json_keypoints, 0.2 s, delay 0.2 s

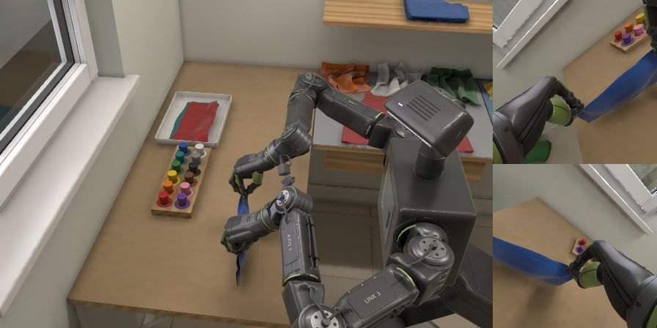R 467 -69 143, 14 3 -99, 99 -2 14, 0, tips 13 46 121, 23 44 123, 5 57 124, -10 43 56, -22 42 51. L 456 133 143, 12 -3 -99, -99 4 -12, 0, tips 13 -39 123, 25 -44 124, 6 -52 122, -11 -43 56, -22 -42 51. Base. Camera 320 1056 1141, 10 -78 -62, -99 -12 -1
{"right": {"points": [449.9, -72.5, 261.9, 456.6, -68.7, 141.7, 476.4, -69.1, 144.5], "thumb": [12.9, 45.7, 121.0], "index": [22.8, 43.9, 123.4], "middle": [5.3, 57.2, 123.6], "ring": [-10.0, 43.2, 55.8], "little": [-21.8, 41.8, 51.0]}, "left": {"points": [441.8, 136.6, 262.4, 446.2, 133.2, 142.1, 466.1, 132.4, 144.5], "thumb": [13.2, -39.1, 122.8], "index": [24.6, -44.3, 123.6], "middle": [5.6, -52.2, 122.3], "ring": [-10.5, -42.5, 55.7], "little": [-22.1, -42.0, 50.9]}, "base": [0.0, 0.0, 0.000]}

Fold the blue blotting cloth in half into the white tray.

{"right": {"points": [456.1, -126.4, 266.5, 465.8, -122.0, 146.5, 485.5, -121.8, 149.8], "thumb": [17.8, 61.8, 112.9], "index": [18.7, 34.0, 118.5], "middle": [5.2, 48.3, 119.5], "ring": [-10.3, 42.7, 56.1], "little": [-21.2, 40.9, 51.6]}, "left": {"points": [439.0, 81.5, 266.9, 446.7, 77.8, 146.7, 466.5, 77.6, 149.7], "thumb": [18.3, -62.1, 112.6], "index": [18.9, -34.7, 118.8], "middle": [5.2, -45.5, 119.1], "ring": [-10.8, -42.8, 55.3], "little": [-21.4, -41.2, 51.2]}}
